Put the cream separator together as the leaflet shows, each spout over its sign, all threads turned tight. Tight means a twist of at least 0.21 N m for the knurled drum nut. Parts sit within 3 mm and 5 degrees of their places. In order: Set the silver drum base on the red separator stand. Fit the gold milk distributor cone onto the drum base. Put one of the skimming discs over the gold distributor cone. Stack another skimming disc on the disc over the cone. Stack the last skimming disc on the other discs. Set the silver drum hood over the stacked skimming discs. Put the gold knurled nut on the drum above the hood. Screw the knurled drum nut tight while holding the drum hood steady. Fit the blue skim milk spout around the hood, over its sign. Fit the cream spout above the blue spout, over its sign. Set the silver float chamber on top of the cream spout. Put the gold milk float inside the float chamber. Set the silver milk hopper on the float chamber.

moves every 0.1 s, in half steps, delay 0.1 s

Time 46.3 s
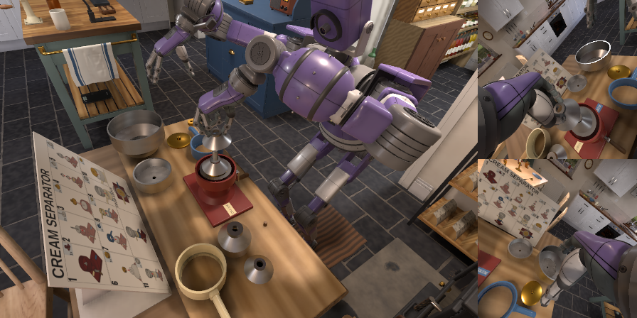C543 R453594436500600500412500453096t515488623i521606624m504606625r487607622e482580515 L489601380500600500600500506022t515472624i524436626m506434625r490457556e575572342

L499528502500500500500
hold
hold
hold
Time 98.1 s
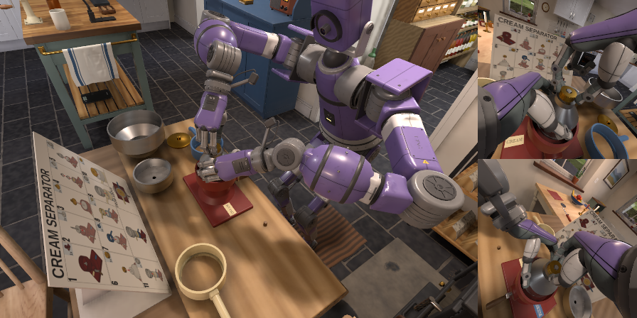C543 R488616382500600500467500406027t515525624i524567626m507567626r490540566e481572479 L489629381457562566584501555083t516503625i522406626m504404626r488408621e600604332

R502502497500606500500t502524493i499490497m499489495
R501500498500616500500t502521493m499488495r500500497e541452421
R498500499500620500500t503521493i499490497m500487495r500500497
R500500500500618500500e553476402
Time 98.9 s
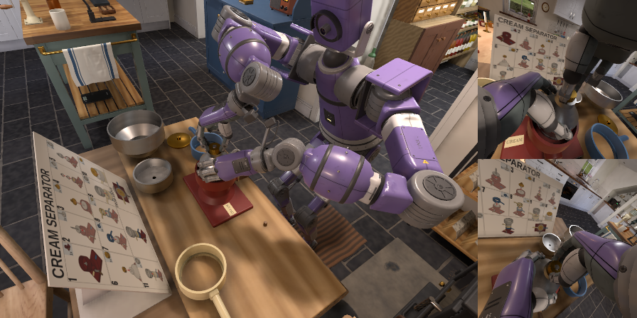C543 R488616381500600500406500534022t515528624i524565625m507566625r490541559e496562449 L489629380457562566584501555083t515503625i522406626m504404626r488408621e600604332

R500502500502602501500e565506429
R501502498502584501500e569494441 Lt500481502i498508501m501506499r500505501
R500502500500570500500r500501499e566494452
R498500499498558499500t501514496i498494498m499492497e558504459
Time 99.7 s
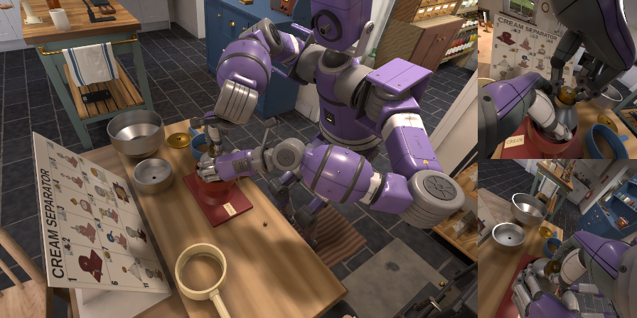C543 R489616381499600500462500593025t515526624i525566625m507567625r490542557e516564429 L489629380457562566584501554083t515503625i522407626m505405625r487408622e600604332

R500500500498432499500t500498500i500502500m500503500e452476547
R500500500498436499500t500506499i499498500m500499500r500499509e451490546
R500500500500460500500t501514497i498493499m499494499r500499506
R498500499500484500500t502522494i498488497m499489497r500500502e482508511
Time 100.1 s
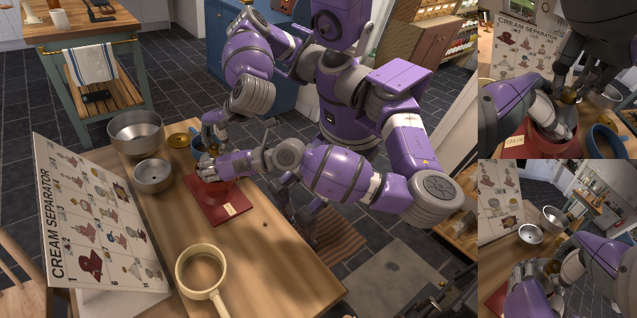C543 R489616381500600500426500568026t516527624i524568625m507568625r490541561e508560437 L489629380457562566584501555083t516503625i521406626m505404625r487408622e600604332

Rt501521493i498488496
Rt501521493i499487496m500491496
Rt501520494m500492497r500501497
Rt501514496i499490498m500494498
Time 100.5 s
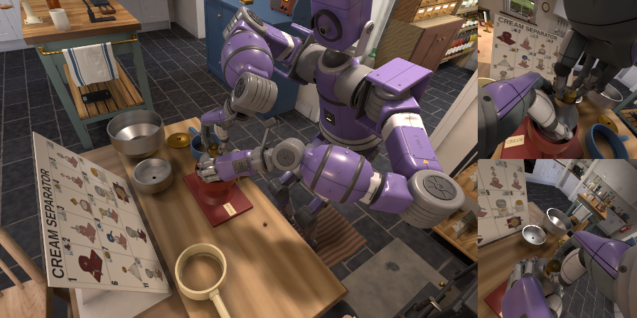C543 R489616381500600500424500565022t515529624i524567625m506565625r490541561e506561439 L489629380457562566584500555083t516503625i521406626m505404625r487408622e600604332

Rt501516496r500501497
Rt501517495i498490497m500493497r500501497
Rt501514496i499491498m500494498
R498500499
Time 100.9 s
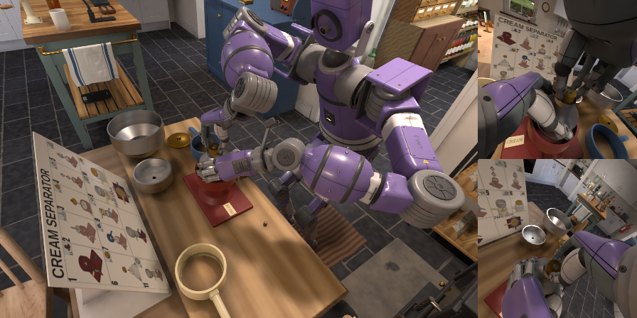C543 R489616381500600500425500566023t515528624i524567625m506565625r490543557e506561439 L489629380457562566584500555083t516503625i521406626m505404625r487408622e600604332

hold
Lt498482501m500506500r501504500
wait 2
R500500500500520500500e502518487
R498500499500550500500e521526466
R498502499500568500500e546516449 Lt497482501i498508500
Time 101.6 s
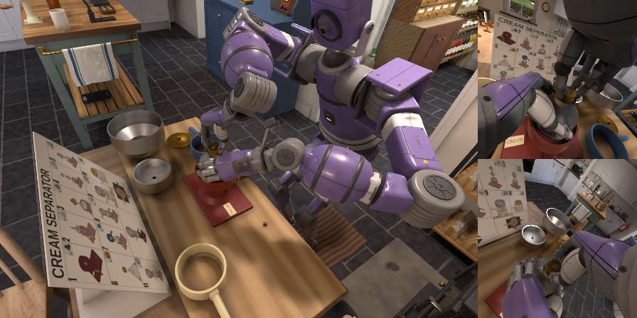C543 R489616381500600500428500569023t515528624i524567626m506565625r490543556e506562438 L489629380457562566584500555083t516503625i521406626m504404625r487408622e600604332

R501502498500568500500t503516495i498490497m500493497e562504447
R501500498500554500500t503509498i499495499m500496499e559506454
Rt501501500i499500500m500499500
R498500499499490502500t501499500i500502500m500501500e496490505
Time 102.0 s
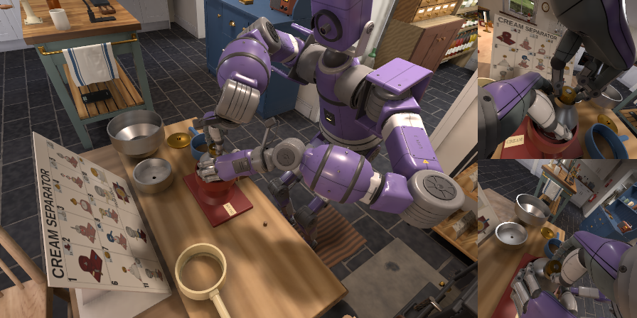C543 R489616381500600501464500593023t512528624i524566625m506565625r490543556e516564429 L489629380457562566584500555083t515503625i521406626m504404625r487408622e600604332

R499500502500452500500t501499500i500502500m500502500e468472536
R499500502500426500500t501498500i500502500m500503500e446470555
R500500500500416500500t500498500i500503500m500503500e436484562
R500500500498412499500t500497500i500503500m500503500e428502563
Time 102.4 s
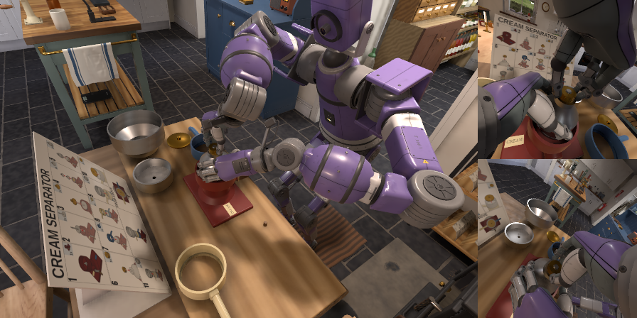C543 R489616381500600501442499582028t514526624i524569626m506568625r490543556e512561434 L489629380457562566584500555083t515503625i521406626m504404625r487408622e600604332

R500500500498414499500e436504562
R498498499500430500500t500499500
R500500500500462500500t501500500r500498504
R500502500500486500500t501500500r500497506
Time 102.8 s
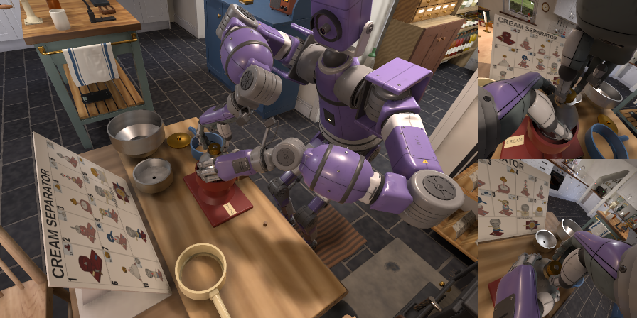C543 R488616381500600500407500536033t513523624i524572626m506570625r490543556e500560446 L489629381457562566584501555083t515503625i521406626m504404625r487408622e600604332

Ri500499500r500497507
Rr500499506
hold
hold
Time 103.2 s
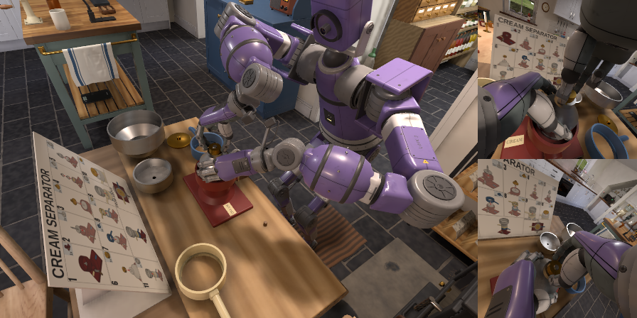C543 R488616381500600500405500530033t514523624i524571626m506571625r490539563e499560447 L489629380457562566584501555083t515503625i521406626m504404625r487408622e600604332

R500500500t501504500i500494500m500496500r500501501
R502500501
Rt501504500i500494499m500496500r500500501
Rt500499500i499499499m500496500
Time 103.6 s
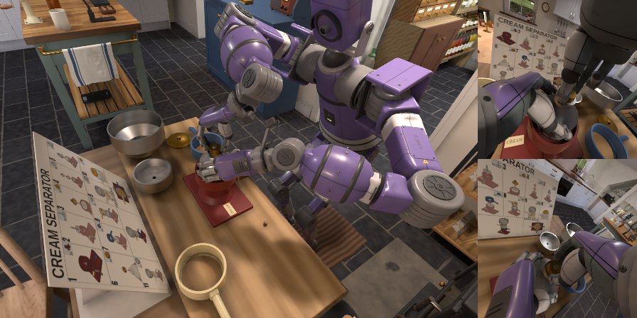C543 R489616381500600500405500530027t515525624i524567626m506568625r490540566e499560447 L489629380457562566584501555083t515503625i521406626m504404625r487408622e600604332

Rm500495500
Rt500501500i499498500m499500500
Rt501512497i499493499m500496498r500500498
R500500500500506500500t502524493i499488497m500491496r500500497 Lt500482501i499507501m500506500
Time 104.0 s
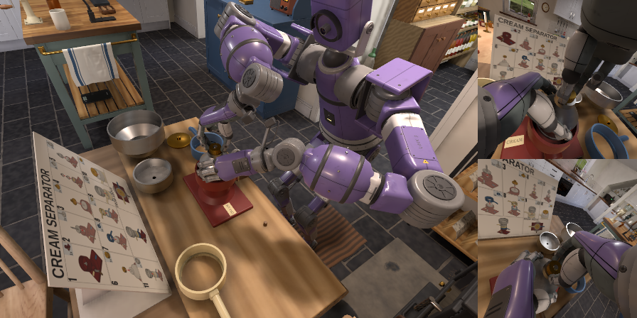C543 R489616382500600500405500530027t515524624i524567625m506565626r490540566e499560447 L489629380457562566584501555083t514503625i521406626m504404625r487408622e600604332

R500500500500534500500t503529490i498484495m500487494
R500500497500566500500r500500497e522532454
R501500498500580500500t505527490i497483494m499486494r500500497
R500502500500578500500e544512448
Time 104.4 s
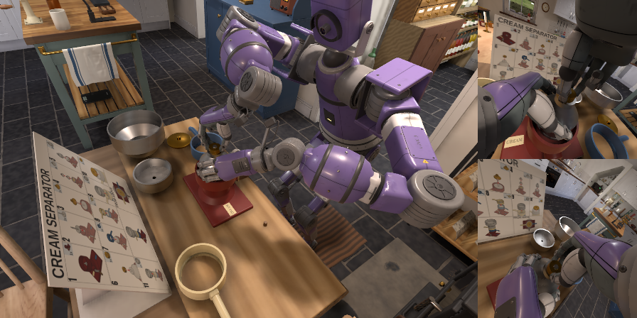C543 R489616381500600500414500551022t512528624i524565625m507565625r490540563e501563442 L489629380457562566584501555083t515503625i521406626m504404625r487408622e600604332

R500502500500570500500t507528490i498484495r500500497e556492452
R501500498500558500500t508528490m499487495e556492459
R501500498500538500500r500501497
R498500499500518500500e522498484
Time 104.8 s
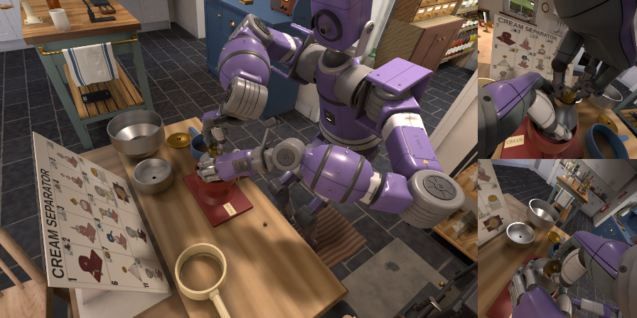C543 R489616381500600500450500587021t512528624i525565625m506564624r490540560e511564433 L489629380457562566584501554083t515503625i522406626m504404625r488408622e600604332

R498500499500506500500
Rt508528489r500501498
R500500500
hold
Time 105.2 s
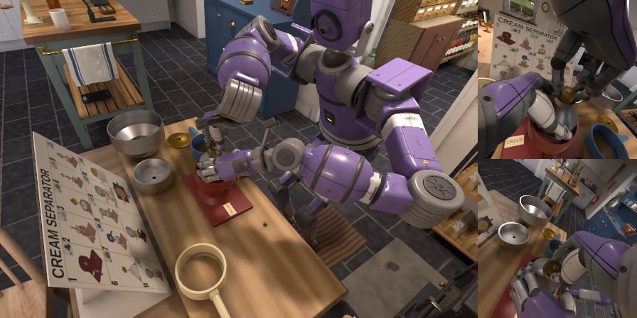C543 R489616381500600500457500590021t513528624i525565625m506564625r490541557e514564431 L489629380457562566584500555083t515503625i522406626m504404625r488408622e600604332

Rt506521493i497487496m500491496r500501500
Rt502507499i499496499m500497499r500500501
R500500500500490500500t500499500i500501500m500501500e490498507
R499502502500454500500t500499500m500501500e462490534
R499502502500414500500t500499500i500502500m500502500e434490561 Lt501482502
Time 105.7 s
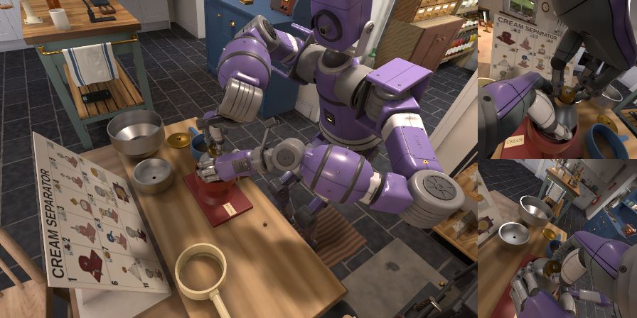C543 R489616381500600500455500589023t513527624i525566626m506565625r490542557e513563431 L489629380457562566584500554083t515503625i522406626m504404625r488408622e600604332

R499500502498394499500t500498500i500502500m500503500
R500498500498396499500t500496500i500504500m500506501r500499501
R500498500500430500500t501496500i499503500m500506501r500499505 Lt498482501
R502500501500470500500t502498500m501503500r500499505
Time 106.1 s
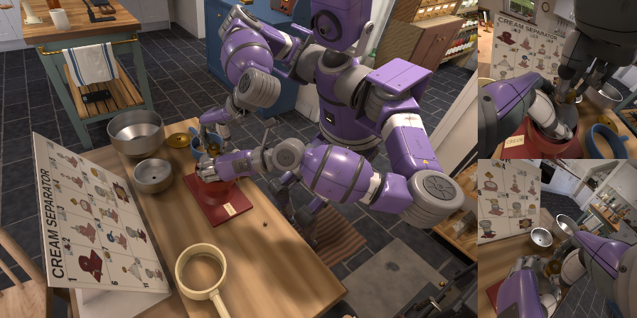C543 R488616381500600500410500543029t513524624i526569626m506568625r490542557e501560445 L489629380457562566584500555083t516503625i522406626m504404625r488408622e600604332

R501502498500494500500i499500500r500499506
Ri499500500r500500504
Rr500500503
Rr500500502
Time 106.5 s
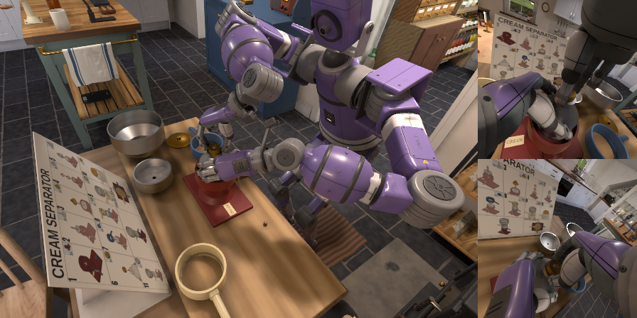C543 R489616381500600500405500530034t515522624i524571626m507571625r490540564e499559447 L489629380457562566584501555083t516503625i522406626m504404625r488408622e600604332

Rt500502500i500496499m500498500
R498500499t500504500i500493499m500496500
Rt500504500
Rt500504500i500501500m500496500
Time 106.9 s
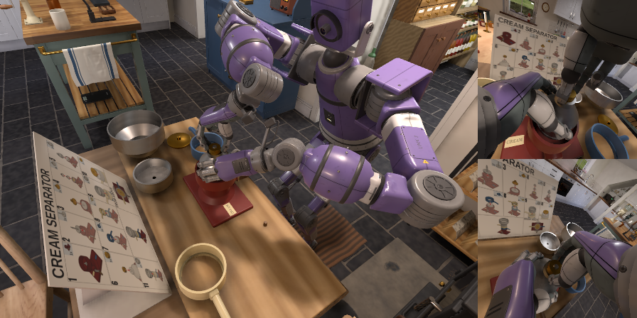C543 R489616381500600500405500530028t515525624i524567625m507568625r490540566e499559447 L489629380457562566584501555083t516503625i522406626m504404625r488408622e600604332

Rt500501500m500496500
Rt500499500m500496500
Rt501505499i499497499m500498499
Rt501513497i499492499m499496498r500500497
Rt501514497m499495498
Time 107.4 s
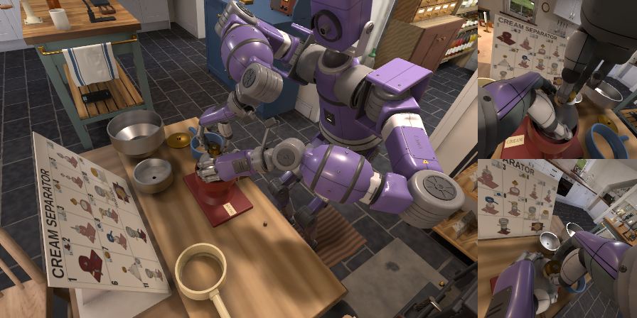C543 R489616381500600500405500530026t515526624i524568625m507566625r490540566e499559447 L489629380457562566584501555083t516503625i522406626m504404625r488408622e600604332

Rt501513497i499493499m499493498r500500497
Rt502515496i499492498m500492497r500500497
Rt502518494i499490497m500491496
Rr500500497
Rt502520494i498489497m500490497r500501497
R500500500500504500500i498489497m500491497
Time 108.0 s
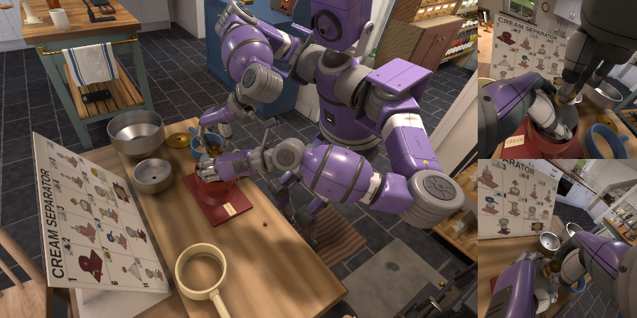C543 R489616381500600500405500530023t515528624i524566625m506565624r490540561e499559447 L489629380457562566584500555083t516503625i521406626m504404625r488408622e600604332

R500500500500532500500r500501497
R500500497500560500500e515538456
R500500497500572500500t504521494m499490496r500501498
R500500500500572500500t508524492i498488497m499487495e534522451
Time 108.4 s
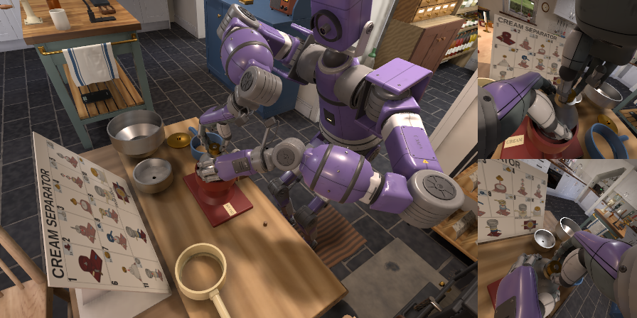C543 R489616381500600500413500549023t511528624i524565625m507566625r490541557e501562443 L489629381457562566584501554083t515503625i522406626m504404625r488408622e600604332

R502500501500562500500t512527491i498488496m499485494r500502499e544498458
R502500501500554500500t515529490i498488496m499484493e546490465
R501500498500538500500t517529490
R501500498500520500500i498490497m499482493e519500484 Lt504481502
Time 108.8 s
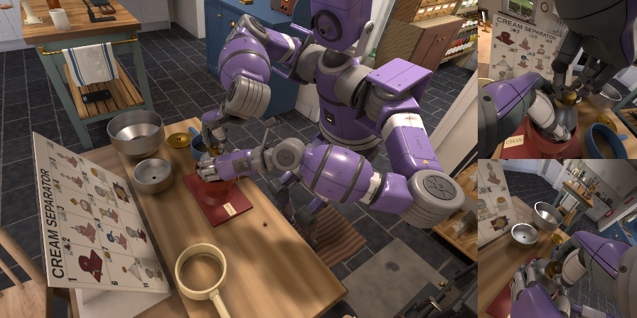C543 R488616381500600500443500582021t508528623i524562624m507567626r490543556e509564434 L489629381457562566584501554083t512503624i522407626m504404625r488408622e600604332

hold
Rt515528489i497491497m499481492 Lt506481502m499506500
hold
hold
R503500500501496498500t508515496i499495498m499490496
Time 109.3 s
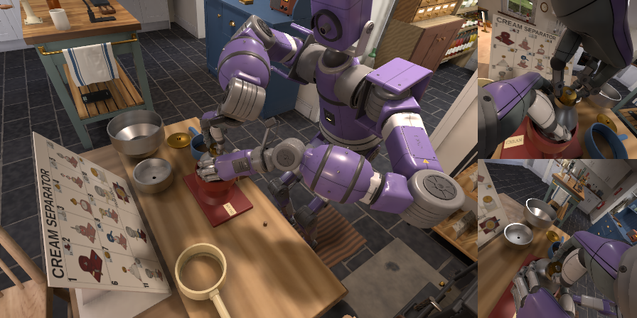C543 R488616381499600500450500587021t510529623i524562625m507568626r490544555e511564432 L489629381457562566584501554083t513504624i522407626m504404625r488408622e600604332

R503500502501490498500t499500500i501500500m500499500 Lt504485502i498505500m500504500r500503500
Rt499499500i500501500m500501500 Lt501495501i499502500m500501500r500501500
R502498501498496499500t499498500i500501500m500501500e491502506 Lt499500500i500499500m500499500r500499500
Rt499499500i499502500m500502500 Lt499501500i500499500m500498500r500498500
